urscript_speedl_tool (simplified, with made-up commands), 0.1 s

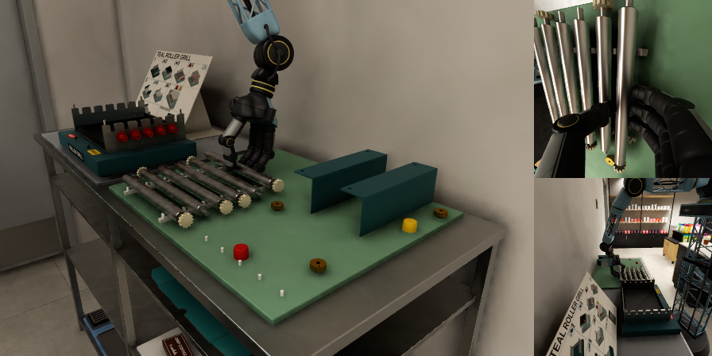R -70 330 965, -31 92 -25, 71 40 58, 19, tips 0 -22 175, 30 21 178, 0 21 178, -30 21 178. Base. Camera 384, 0 36 93, 100 0 0

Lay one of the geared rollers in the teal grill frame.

speedl(in_tool([0.056, -0.096, -0.216, 0.00, 0.00, 0.00]), a=5)
rq_move(248)
set_thumb([0.000, -0.011, 0.006])
set_index([0.000, 0.012, 0.004])
set_middle([0.000, 0.012, 0.009])
set_ring([0.000, 0.000, 0.000])
set_base([0.000, 0.000, 0.00])
